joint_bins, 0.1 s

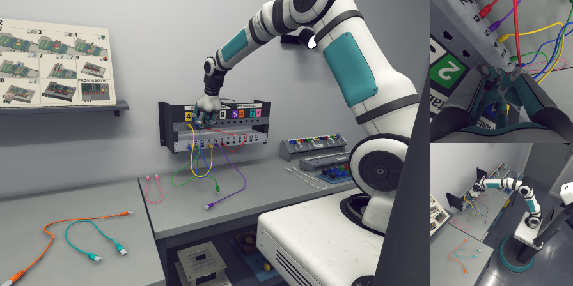R joints -9 26 86 -5 46 -80, 727 91 1118, 37 0 -93, -3 100 -1, 7, tips 0 -1 141, -14 5 114, 5 13 139, -10 17 142, 21 7 89. Torso joints 703. Base. Camera -144 447 1308, 87 -40 -27, -41 -91 2

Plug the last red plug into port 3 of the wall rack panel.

128 127 130 126 124 130 0 128 126 130 128 128 128 128 128 128 128 128 128 128 128 128 128 128 128 128
